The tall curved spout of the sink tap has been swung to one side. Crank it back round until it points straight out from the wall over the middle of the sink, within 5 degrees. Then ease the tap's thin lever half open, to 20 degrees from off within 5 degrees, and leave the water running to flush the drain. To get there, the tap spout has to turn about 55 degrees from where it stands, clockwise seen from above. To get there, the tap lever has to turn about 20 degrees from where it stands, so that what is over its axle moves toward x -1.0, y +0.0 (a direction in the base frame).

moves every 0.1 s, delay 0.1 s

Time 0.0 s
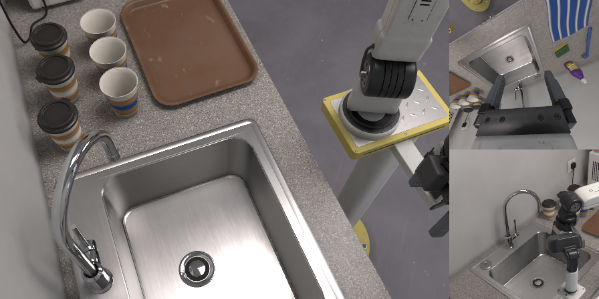C560 R568646311487598485509486401068

hold
R492500500498502500500
R481501500494505499500
R469502501491507498500
R460503502488510496500
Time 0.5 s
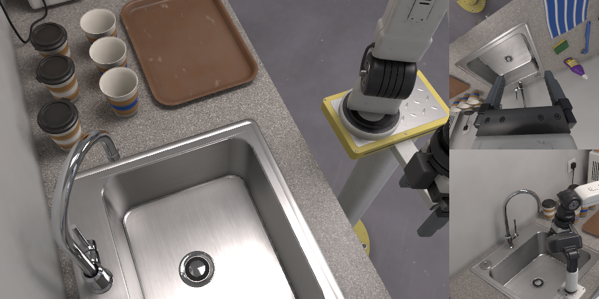C560 R563646311488597480504481402068

R454503506487512495500
R452502510487513495500
R452502513488514495500
R452502515489514494500
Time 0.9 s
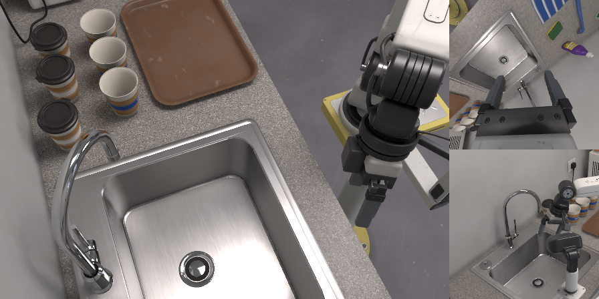C560 R544647314490593465485463408068

R453502518490514493500
R454502521490514492500
R455502523491515492500
R456503524491515491500
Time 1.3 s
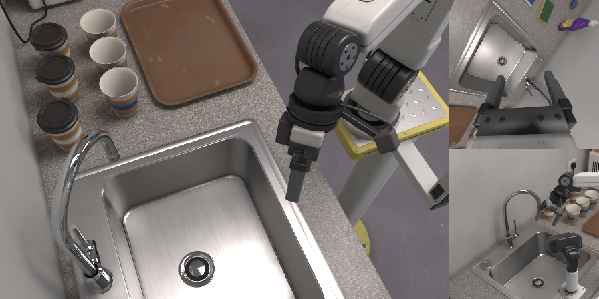C560 R521648324491587452459452422068

R457503526492515491500
R458502527493515490500
R459502528493514490500
R459503529493514489500
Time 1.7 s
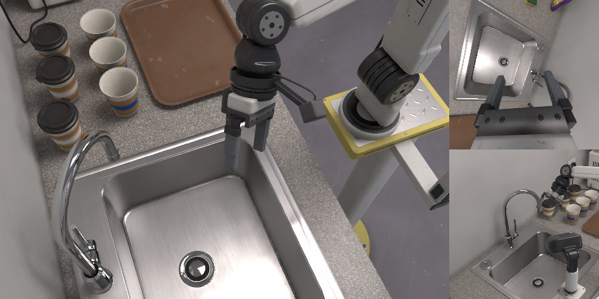C560 R504649335492582443437452439068

R460503530494514489500
R461503530494515489500
R462503531495515488500
R463504532495514488500
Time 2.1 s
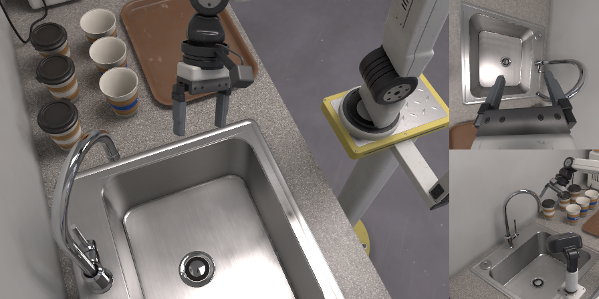C560 R489650347492578438421458456068

R463504532495513488500
R464505532495513487500
R465505531495514487500
R465506531496514487500
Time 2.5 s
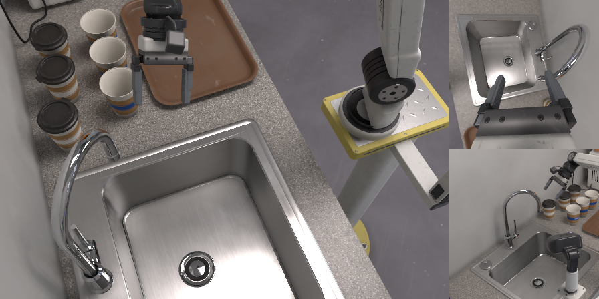C560 R474652361494575434407472476068

R466506531496513487500
R467508531496513486500
R469510527497512487500
R472511522497511488500
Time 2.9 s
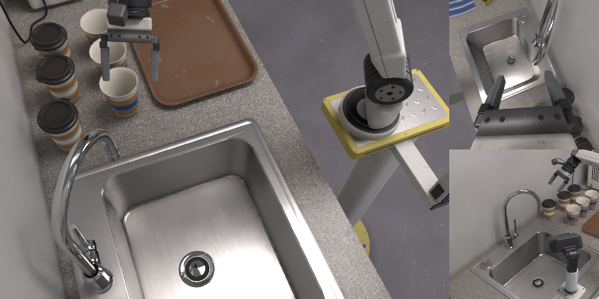C560 R459655374496571430401490496068

R478513514497509490500
R484516504498506493500
R491513498499503496500
R496506498500501498500
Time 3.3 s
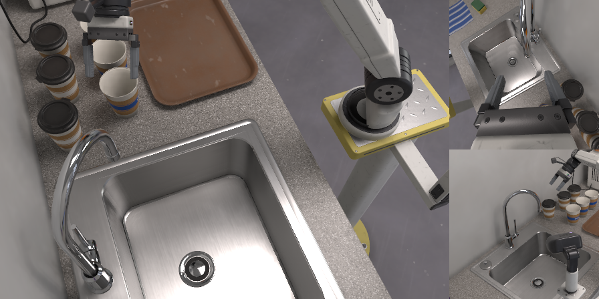C560 R451661379497569428400503508068

hold
hold
R500501498
R499506489
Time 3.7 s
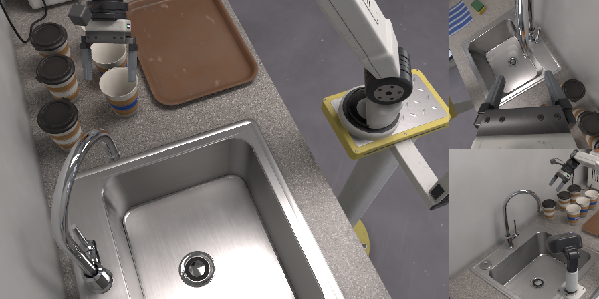C560 R450661378497569428400504508068

R498512477500499500494
R497518468500498500500
R496522463499497499490
R496524463
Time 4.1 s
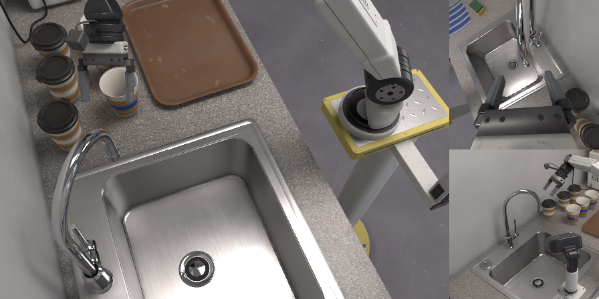C560 R449668366500569428400505505068

R497523465500498500486
R499520471500499500500
R500516479
R500510489
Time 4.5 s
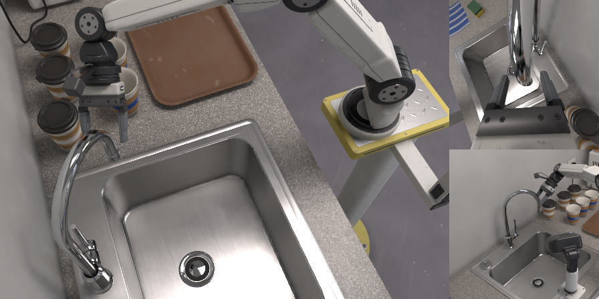C560 R448677354501569428400505504054

hold
hold
R500499500500500500466
hold
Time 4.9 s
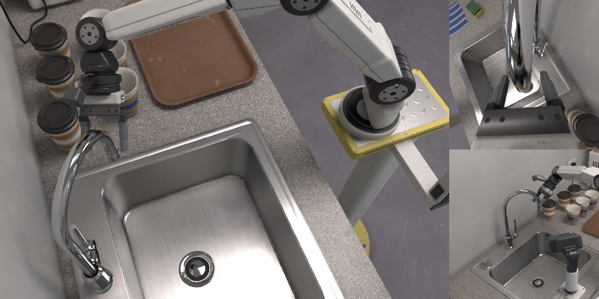C560 R448678352501569428400505504054

hold
hold
R500500501500500500493
hold
R500500501500500500492
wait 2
R505500499500503499500
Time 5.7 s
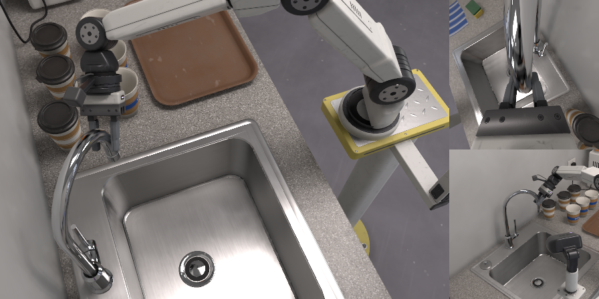C560 R448678352501569428400505504023

R512500497500507499500
R518500493500511499500
R522500491499513499500
R525500488499514498500
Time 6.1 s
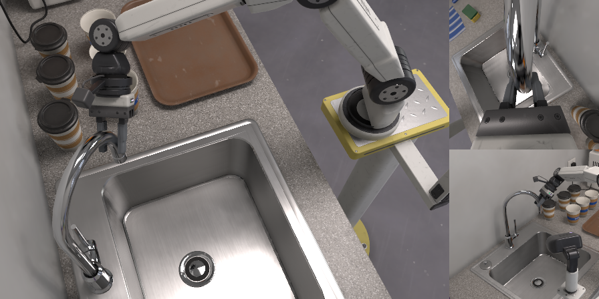C560 R453678351492569428401505516023

R527500485499515498500
R526500482499516498500
R525500481499516498500
R523500479499516498500
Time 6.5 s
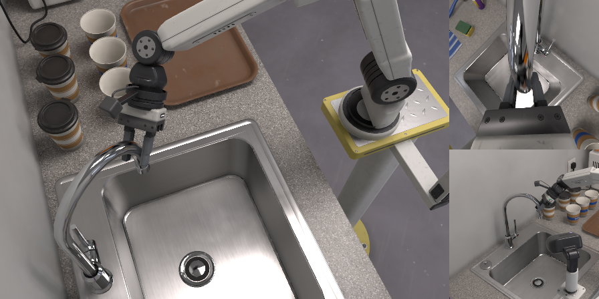C560 R464678344475569432408506539024

R521500477498516499500
R519500476498516499500
R517500475498516499500
R514500476498515498500
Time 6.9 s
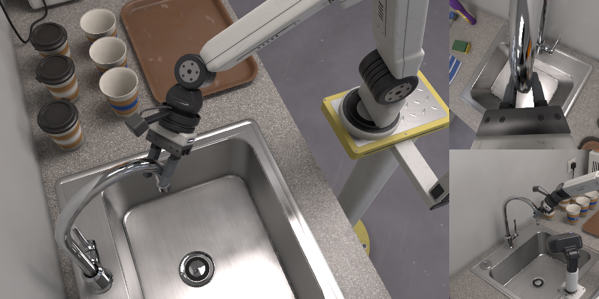C560 R472678336461568438419506558024

R511500478498513498500
R508500482499511499500
R506500486499508499500
R503500491
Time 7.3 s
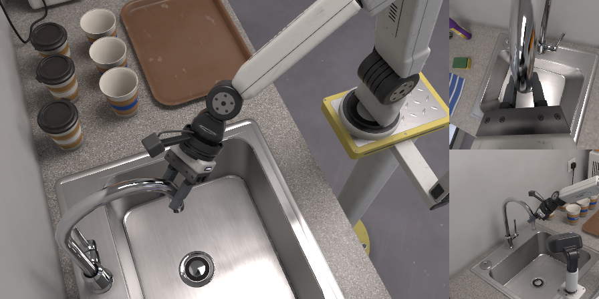C560 R477678326449568448433507574024

hold
hold
hold
R500500499499500499533
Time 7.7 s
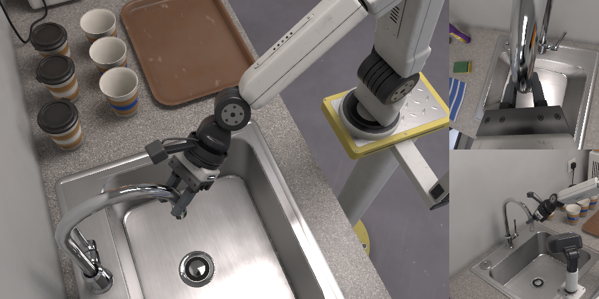C560 R477678325448568448435507575024

hold
hold
hold
R503495504
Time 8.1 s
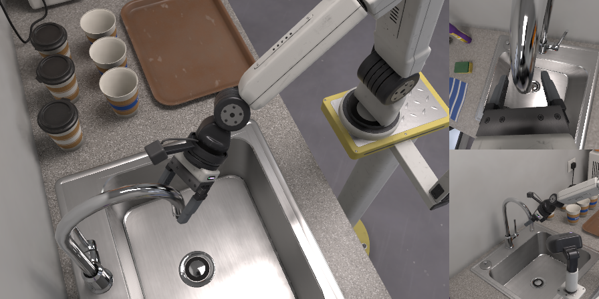C560 R477678325449568448435508575057

R509487511
R514482518
R516481523
R513486525500499500496
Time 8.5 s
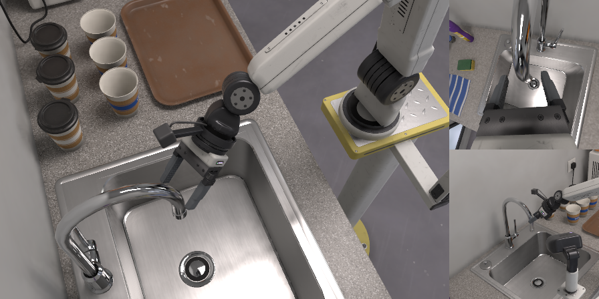C560 R482672330449568448435509575057

R507494524
R498506521501499500493
R488517517501499500500
R478525512502498500500
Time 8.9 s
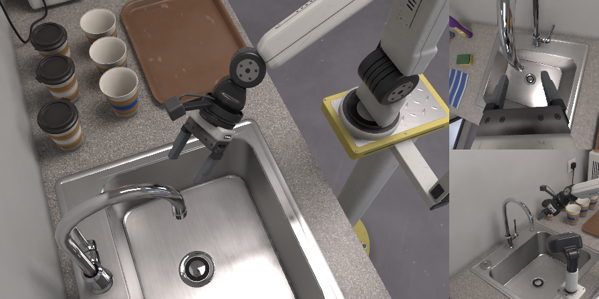C560 R482673340450569447433508574057

R469530506502498500500
R463532500501498500495
R458531496501499500500
R456528492502499500500
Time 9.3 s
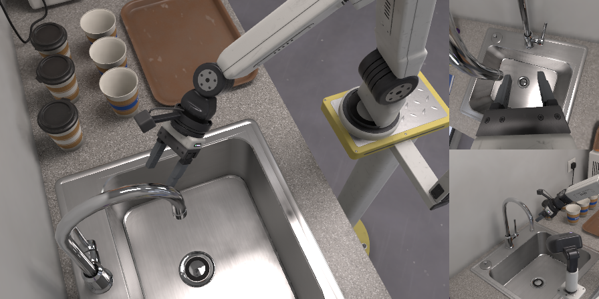C560 R467686341451570447431507572045

R455525488502498500500
R455523485501498500496
R456522484501499500500
R457523482501499500500
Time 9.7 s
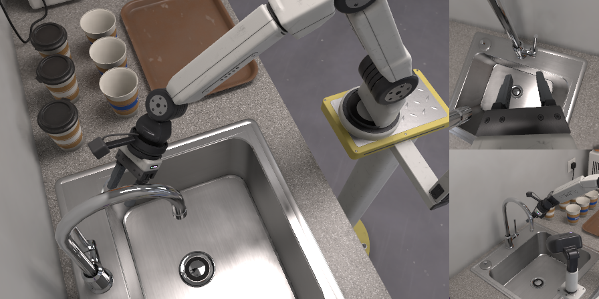C560 R450695337453571448430506571041

R459524480
R464525480501500500496
R471525480
R479522482500500500500
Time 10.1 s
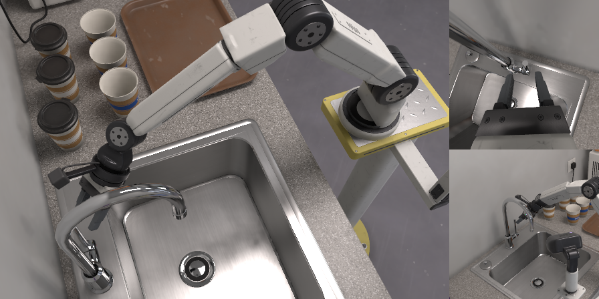C560 R434706329453572449429505570037

R486518486
R492511492
R497505497
hold
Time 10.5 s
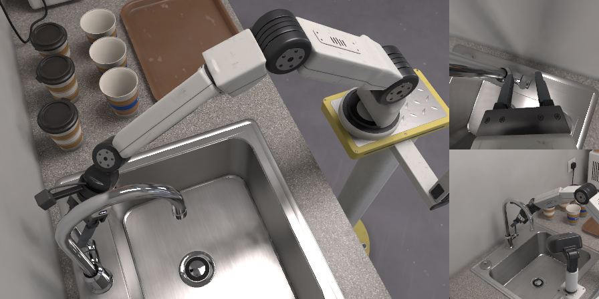C560 R428712324454572448429505570037

hold
R500499500500500500464
hold
hold
R500500500
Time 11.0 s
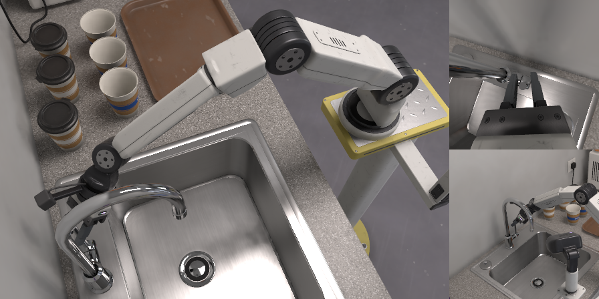C560 R428712324454572448429505570012

hold
hold
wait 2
R502500500499499504500
R504499501497499508500
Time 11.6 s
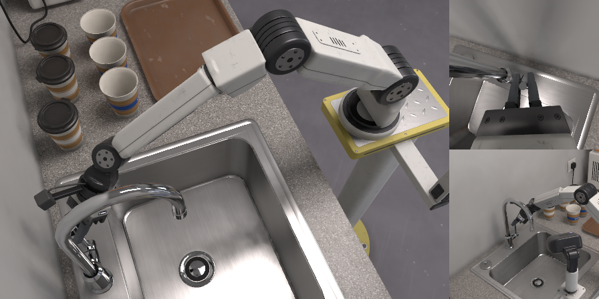C560 R429712324453571447429505570012

R506500502497500509500
R506500502498500509500
R507500502498500509500
R507501502498500508500
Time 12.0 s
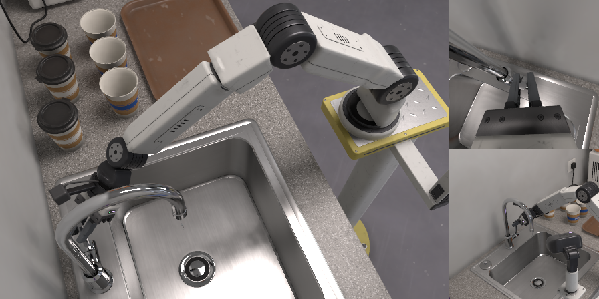C560 R431712324444561444429499570012

R507501502498500508500
R507502503498500509500
R508502502498499509500
R507502502498499509500
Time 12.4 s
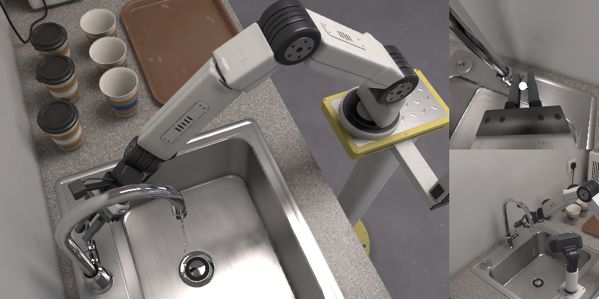C560 R433712325438552442429494570012

R506502502499500507500
hold
hold
hold
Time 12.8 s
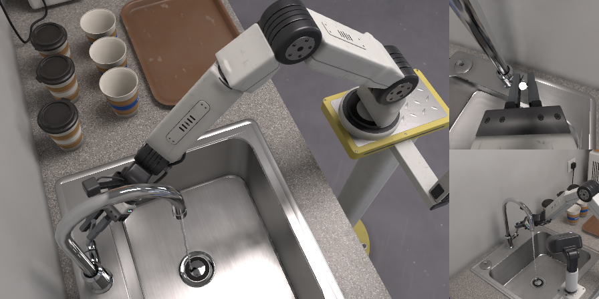C560 R434712326434545440430491571012

hold
hold
hold
hold
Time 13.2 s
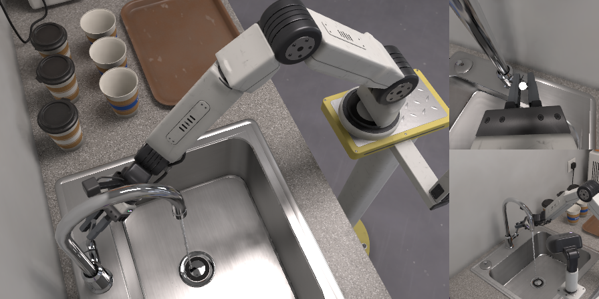C560 R434712326434545440430491571012

hold
hold
hold
hold
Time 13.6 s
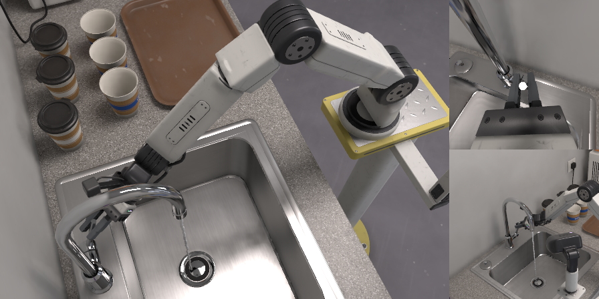C560 R434712326434545440430491571012

hold
R501501500501500500529
hold
hold
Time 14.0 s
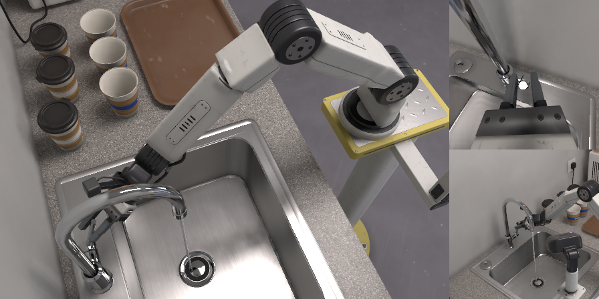C560 R435713326434546441430490571033

R500500500
R501499501
R507493508
R515487515501499498510
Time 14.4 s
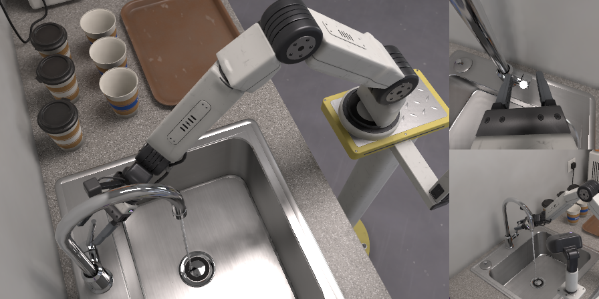C560 R436711327434546441430490571041

R520480521502499495500
R521475523503499493517
R518475522503498492500
R514478519503498491500
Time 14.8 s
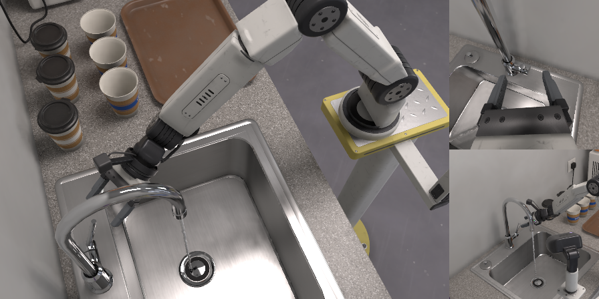C560 R443703335438552441428493569062

R512480517504498491507
R511481515504498492500
R508485512503499493500
R504492507502500495500
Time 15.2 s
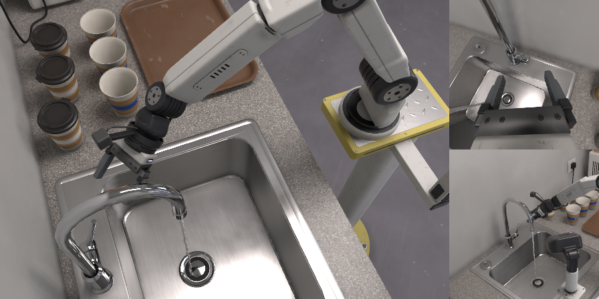C560 R449694342448563443426499567068

hold
hold
R500500499
hold
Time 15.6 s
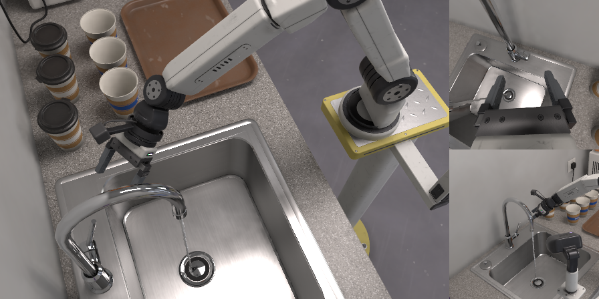C560 R449693343449565443426500567068

hold
hold
hold
hold
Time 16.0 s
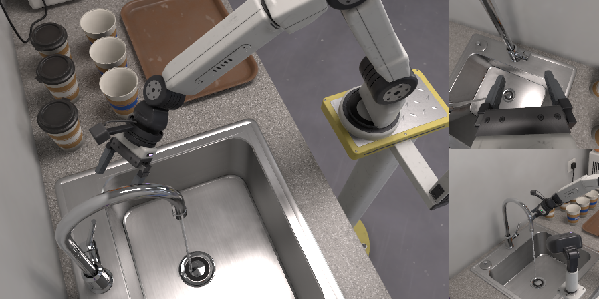C560 R449693343449565443426500567068

hold
hold
hold
hold
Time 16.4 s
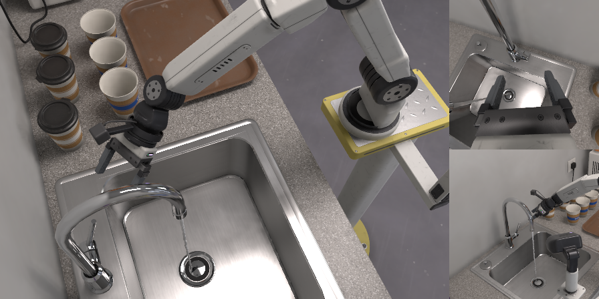C560 R449693343449565443426500567068

hold
hold
hold
hold
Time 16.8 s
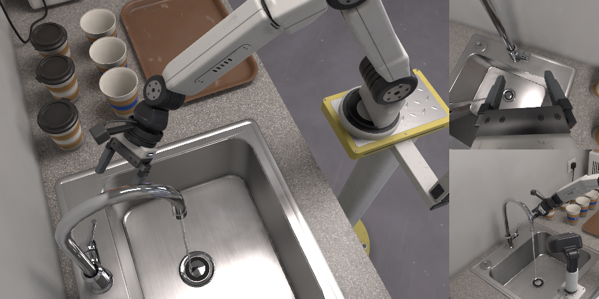C560 R449693343449565443426500567068

done
